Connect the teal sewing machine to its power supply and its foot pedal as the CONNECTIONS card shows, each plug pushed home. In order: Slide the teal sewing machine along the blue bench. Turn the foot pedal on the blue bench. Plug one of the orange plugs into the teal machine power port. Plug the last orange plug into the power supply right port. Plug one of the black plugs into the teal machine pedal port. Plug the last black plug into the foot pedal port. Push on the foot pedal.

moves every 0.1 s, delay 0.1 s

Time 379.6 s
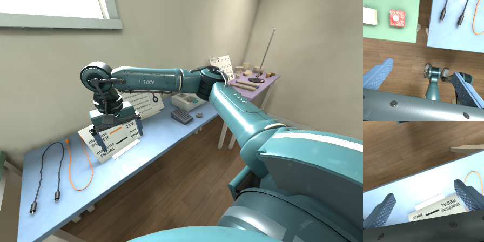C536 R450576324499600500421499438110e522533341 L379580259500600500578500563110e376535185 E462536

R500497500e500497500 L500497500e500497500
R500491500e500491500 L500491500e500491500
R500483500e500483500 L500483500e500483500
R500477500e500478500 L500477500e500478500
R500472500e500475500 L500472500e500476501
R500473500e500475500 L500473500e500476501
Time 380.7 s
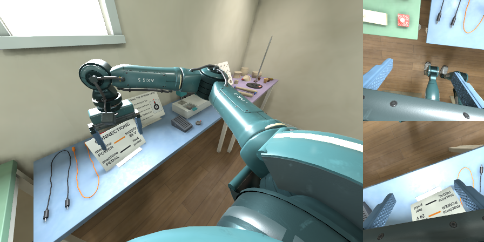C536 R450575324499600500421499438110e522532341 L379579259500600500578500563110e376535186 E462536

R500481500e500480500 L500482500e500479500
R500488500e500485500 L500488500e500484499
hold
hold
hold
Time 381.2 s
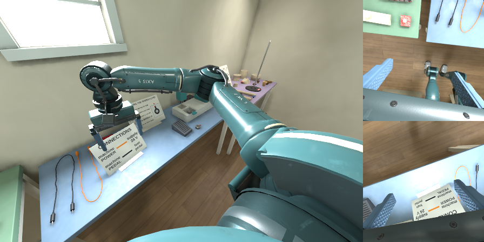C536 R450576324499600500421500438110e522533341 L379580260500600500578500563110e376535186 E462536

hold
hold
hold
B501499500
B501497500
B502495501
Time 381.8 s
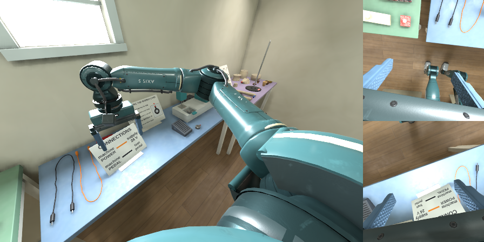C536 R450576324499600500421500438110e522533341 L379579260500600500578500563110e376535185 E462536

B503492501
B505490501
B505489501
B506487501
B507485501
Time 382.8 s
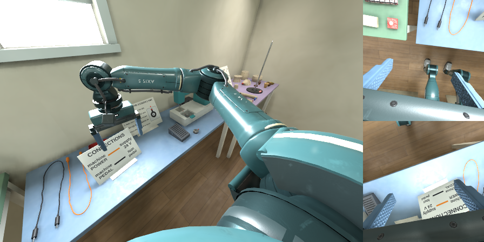C536 R450576324499600500421500438110e522533340 L379579260500600500578500563110e375535185 E462536

B512474502
B512473502
B513471503
B514470503
B515468503
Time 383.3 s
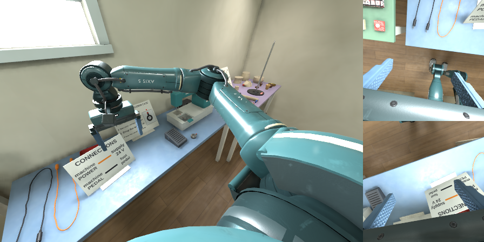C536 R450576324499600500421500438110e522533340 L379579260500600500578500563110e375535184 E462536

B515467503
B515466503
B516465503
B516464503
B517462503
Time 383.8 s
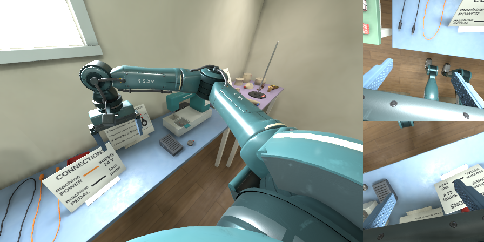C536 R450576324499600500421500438110e521533339 L379579260500600500578500563110e375535184 E462536

B517461504
B518461504
B518461504
B518460503
B518459503
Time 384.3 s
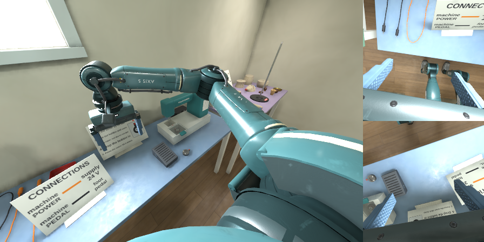C536 R450576324499600500421500438110e521533339 L379579259500600500578500563110e375535184 E462536

B519458504
B519459504
B519458504
B519458503
B519458504
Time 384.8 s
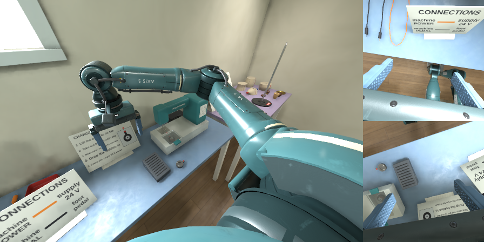C536 R450576324499600500421500438110e521533339 L379579260500600500578500563110e375535184 E462536

B519459504
B519459504
B519459503
B518459503
B518459504
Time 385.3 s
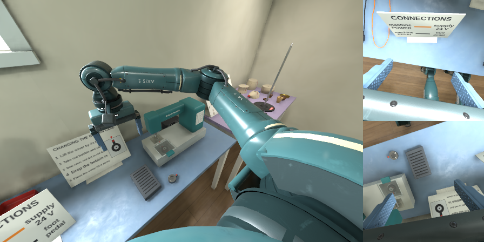C536 R450576324499600500421499438110e521533339 L379579259500600500578500563110e375535183 E462536

B518460504
B518461504
B517462503
B517462503
B517463503
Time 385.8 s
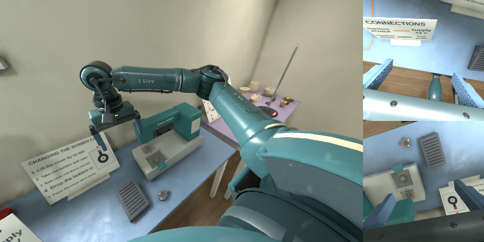C536 R450576324499600500421499438110e521533339 L379579259500600500578500563110e375535184 E462536

B516464503
B515466503
B515467503
B515468503
B514469503
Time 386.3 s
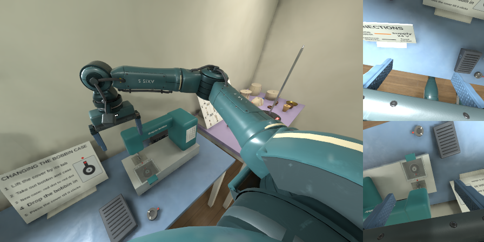C536 R450576324499600500421500438110e522533340 L379579260500600500578500563110e375535184 E462536

B513471503
B513472503
B512474502
B511475502
B510477502
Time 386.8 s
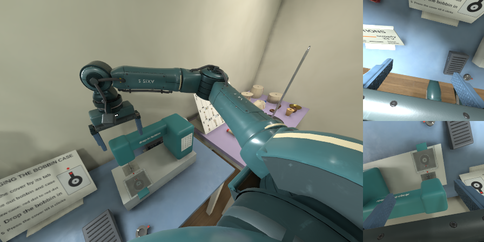C536 R450576324499600500421499438110e522533340 L379579259500600500578500563110e375535184 E462536

B510479502
B509481502
B508482501
B507484501
B506486501
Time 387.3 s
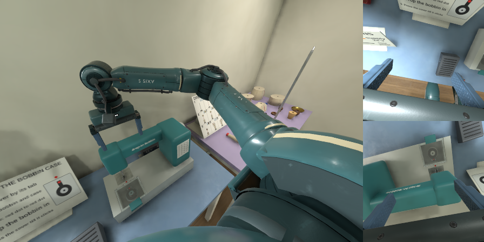C536 R450576324499600500421499438110e522533340 L379579260500600500578500563110e376535185 E462536

B505489501
B504490501
B503492501
B503494501
B502497500
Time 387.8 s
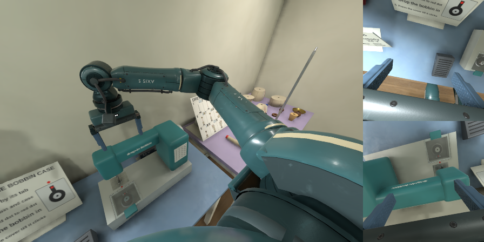C536 R450576324499600500421499438110e522533341 L379579259500600500578500563110e376535185 E462536

hold
hold
hold
hold
R504501508500508500482
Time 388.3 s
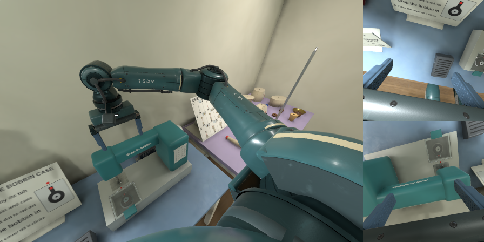C536 R450576324499600500421499438110e522533341 L379579260500600500578500563110e376535186 E462536

R509501515500517500463
R512502521500526499500
R513503522500531499460
R512502521500534499464
R511502519500536499460
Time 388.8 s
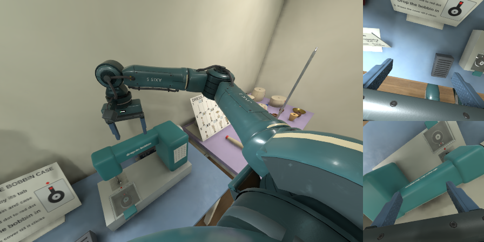C536 R455577333500600500403500474078e527533342 L379579260500600500578500563110e376535186 E462536

R509502517501536499463
R508502515501536499460
R507501513501536499463
R506501512501536499460e505496500
R506501511501536499463e504495500
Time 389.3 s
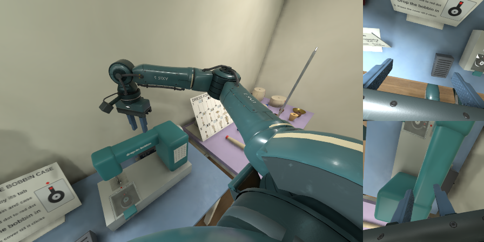C536 R459577341502600500408502539033e532533343 L379579260500600500578500563110e376535186 E462536

R505501510501536499500
R505501510501536499500
R505501510501537499500
R505501509501536499500
R504502509501536499500
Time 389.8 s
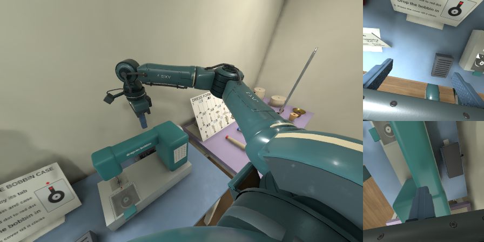C536 R462578346503600499452502588000e534532343 L379580260500600500578500563110e376535186 E462536

R504502509502536499500
R504501509502536498500
R504501508501536498500
R504501508501536499500e502497500
R504501509502536499500e503494499
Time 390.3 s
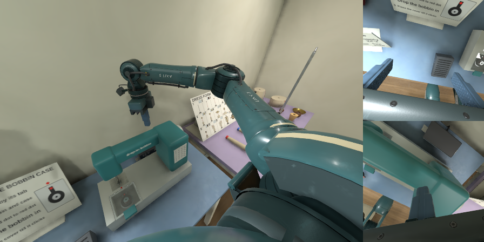C536 R464579351505600498517501599000e535532343 L379580260500600500578500563110e376535186 E462536

R504501509502536499500e503495499
R504501509501536499500e502500500
R505501510501536498500e502499500
R505502511502536498500e502499500
R505502511502536498500
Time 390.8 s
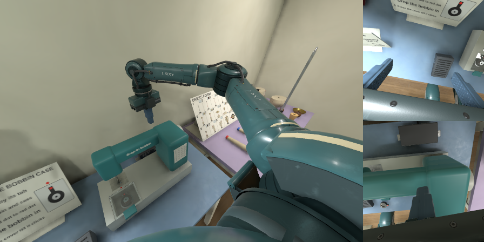C536 R466579356506600496574498567000e536530343 L379579260500600500578500563110e376535186 E462536

R505503512502536498500
R506503513501536498500
R506503513501536498500
R506503514502536498500
R507503516502536498500
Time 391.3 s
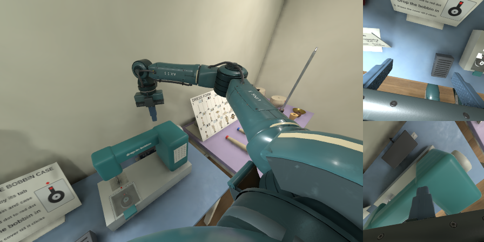C536 R469581363506600495600494507000e537531343 L379579260500600500578500563110e376535186 E462536

R507504518502536497500
R508505521501536497500
R508506523502535497500
R509506524502532497500
R509506524502528498500
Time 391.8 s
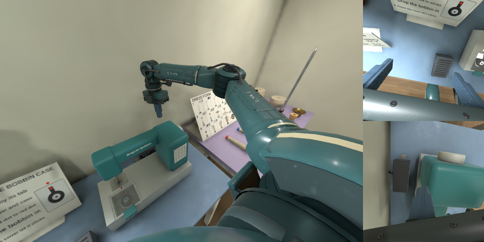C536 R473583374507600493583491445000e536532343 L379579260500600500578500563110e376535185 E462536

R508506521501522498500
R506505517501516499500
R503503509501509499500
hold
hold
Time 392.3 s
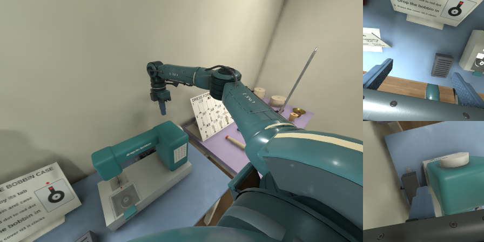C536 R476585382507599492562490422000e534533343 L379579259500600500578500563110e376535185 E462536

R498511499
R497522498
R497529497
R497529496
R497528496
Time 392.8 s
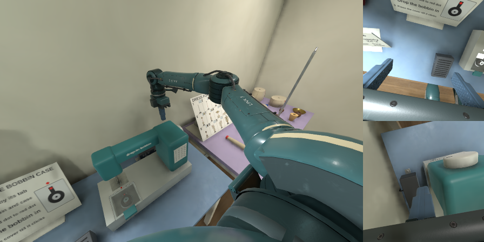C536 R475594381507599492562490422000e533537344 L379579260500600500578500563110e376535185 E462536

R497527496500501500500
R498525497
R498521497e499506500
R500515496e502504500
R501509495e504501501
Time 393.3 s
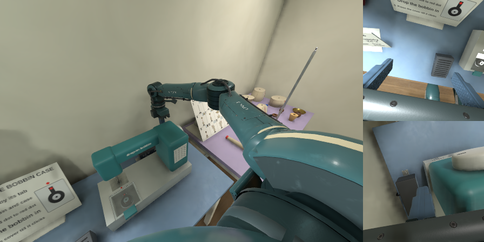C536 R474608379507599492561489422000e532543344 L379580260500600500578500563110e376535185 E462536

R504504494
R505500494
R506499494
R506500494500501501500
R507500494
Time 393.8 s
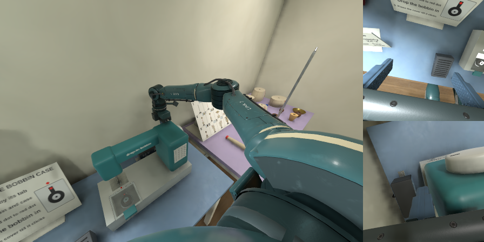C536 R476609376507599492561490422000e536542344 L379579260500600500578500563110e376535186 E462536

R508500495499502500500
R509499495499503499500
R512499493499503499500
R515499491499503499500
R518499490499503498500
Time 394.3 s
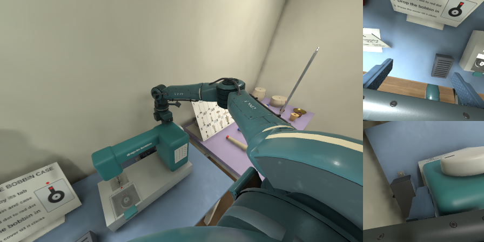C536 R478609375504600492559491419000e541542344 L379580259500600499578500563110e377535185 E462536

R518499489499504498500
R516499491499504498500
R515499491499503498500
R515499491499503499500
R518499489499504498500
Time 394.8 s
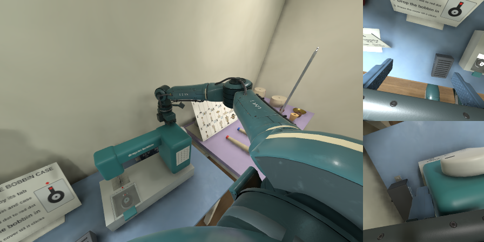C536 R482609372504600492555491417000e547541344 L379580259500600500578500563110e377535185 E462536

R517499488499504498500
R515499489499503498500
R514499489499503499500
R514499489499503499500
R515499488498503498500
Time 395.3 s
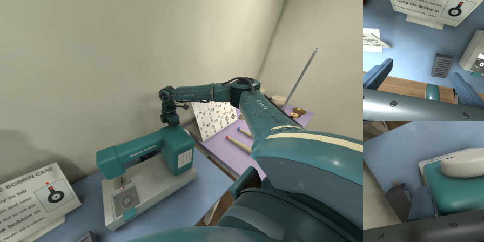C536 R487609370503600492550492414000e552541343 L379580259500600500578500563110e377535185 E462536

R516499487498504498500
R516499487499504498500
R514499488499503499500
R513499488499503499500
R513499488499503498500
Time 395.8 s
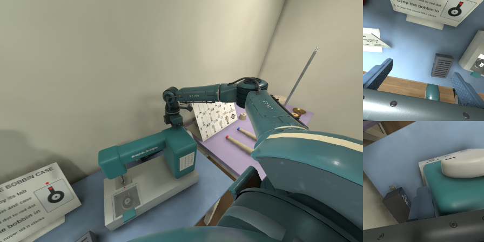C536 R491609367503600492546492412000e557541342 L379580259500600500578500563110e377535185 E462536

R516499486498503498500
R516499484498503498500
R515499485498504498500
R513499487499504499500
R512499487499503499500
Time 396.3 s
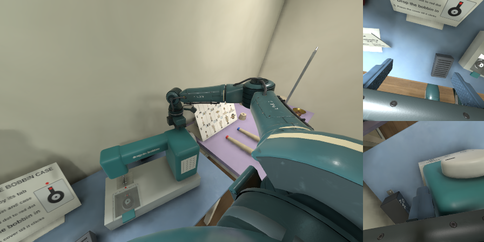C536 R495609364503600491541491409000e561541342 L379580259500600500578500563110e376535185 E462536

R513499486498503498500
R515499484498503498500
R514499485499503499500
R512499486499503499500
R511499487499503498500
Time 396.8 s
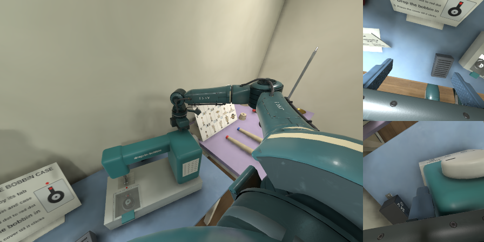C536 R499609361502600492537491407000e567541340 L379580259500600500578500563110e376535185 E462536

R511499487499503498500
R512499486498503498500
R514499483498503498500
R513499484499503499500
R511499486499503499500
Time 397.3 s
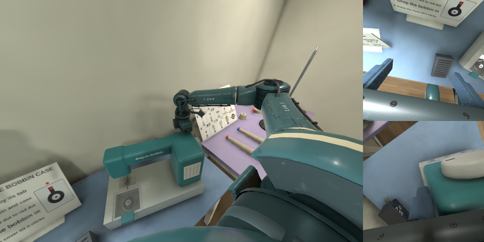C536 R503609358502600491532491406000e570541339 L379580259500600500578500563110e376535185 E462536

R511499487498503499500
R513499484498503498500
R514499482498503498500
R512499484498503499500
R508499488
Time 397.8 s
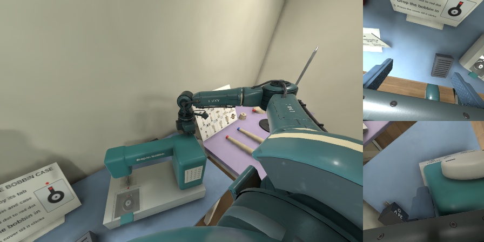C536 R506609355502600491527491404000e575541337 L379580259500600500578500563110e376535185 E462536

hold
hold
R503490497499500499500 L508507498500500499500
R499481504500500500500e497492501 L514517498498500499500
R497473507 L521527497497500498500
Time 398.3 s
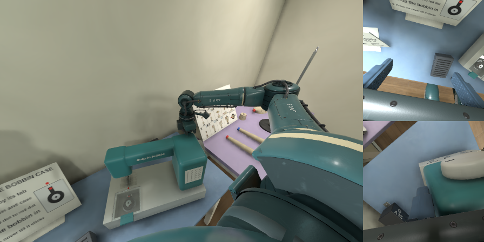C536 R506607355502600491527490404000e576541337 L381582259501600499578500563110e376535185 E462536

R497472509 L525534499496499496500
R497470508 L528540500494499494500
R497467508500499500500 L530540499493499494500
R498468511499496501500 L530540498492499494500
R499471516498492502500 L530540499492499493500
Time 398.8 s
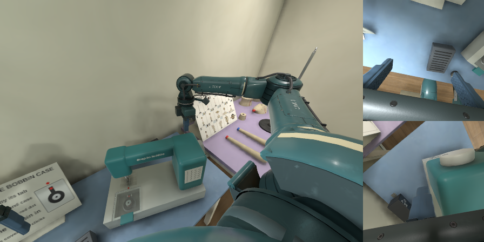C536 R504591359501600491528492404000e574537337 L395601259509599489577500564110e375541191 E462536

R499480517498489504500 L530539499493499493500e500513519
R499489515499489504500e496495501 L530540498493498494500
R500495509499493502500e497495501 L529538499494498495500
R500498504500497501500 L529538499496499496500
L526536499497500497500
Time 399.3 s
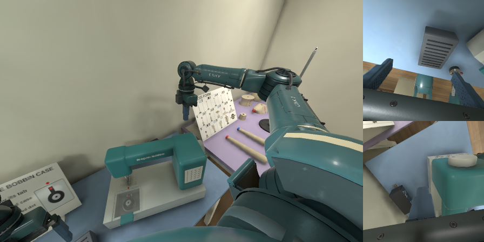C536 R504583366497599489543491410000e572534338 L410622259520595477575500566110e376549202 E462536

L522531499498500498500
L517523500
L512516500
L506509500
hold
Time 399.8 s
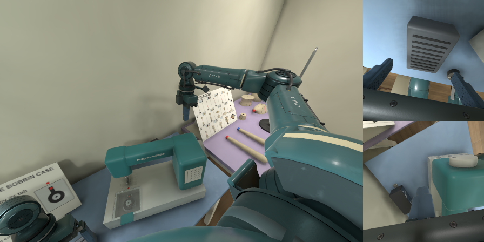C536 R504583366497599489543491410000e572534338 L420635258522594474575500566110e378557209 E462536

L500500500
hold
L500501500
L500509500500499500500
L501518500
L502523500500499499500
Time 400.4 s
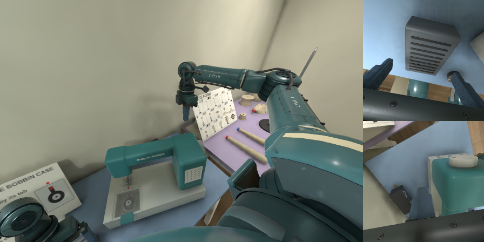C536 R504583366497599489543491410000e572534338 L420638258522594475575500567110e378558209 E462536

L502524501500499499500
L501523501
L500521500
L500518500
L500515500500499500500
